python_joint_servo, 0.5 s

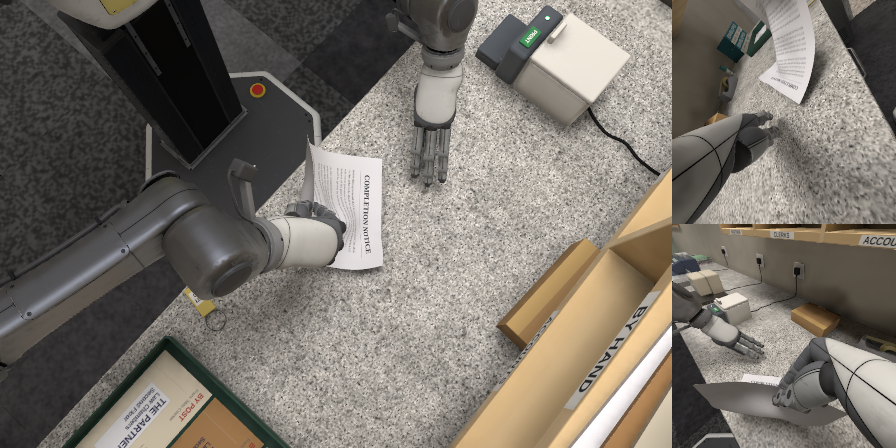R joints 55 70 -72 138 64 -46 70, 464 -110 199, -41 35 -84, 86 45 -23, 0, tips 17 44 136, 19 56 136, 7 48 68, -11 47 60. L joints 50 62 -95 125 15 -45 39, 486 187 25, 15 24 -96, -49 86 14, 40, tips 30 -105 101, 29 -155 105, 5 -166 110, -19 -157 105. Torso joints 850. Camera 623 -233 953, -15 17 -97, 75 66 -1
right.servo_j([0.968, 1.216, -1.248, 2.401, 1.113, -0.800, 1.213])
right.gripper.move(0.000)
right.move_thumb(0.017, 0.044, 0.136)
right.move_index(0.019, 0.056, 0.136)
right.move_middle(0.007, 0.048, 0.068)
right.move_ring(-0.011, 0.047, 0.060)
left.servo_j([0.868, 1.089, -1.662, 2.189, 0.270, -0.787, 0.672])
left.gripper.move(0.040)
left.move_thumb(0.030, -0.105, 0.101)
left.move_index(0.029, -0.155, 0.105)
left.move_middle(0.005, -0.166, 0.110)
left.move_ring(-0.019, -0.157, 0.105)
torso.move(0.850)

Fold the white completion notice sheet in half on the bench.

right.servo_j([0.487, 1.312, -1.101, 2.509, 0.459, -0.533, 1.290])
right.move_thumb(0.019, 0.061, 0.130)
right.move_index(0.020, 0.041, 0.130)
left.servo_j([0.868, 1.088, -1.662, 2.188, 0.271, -0.788, 0.672])
left.move_thumb(0.031, -0.105, 0.101)
left.move_middle(0.005, -0.165, 0.111)
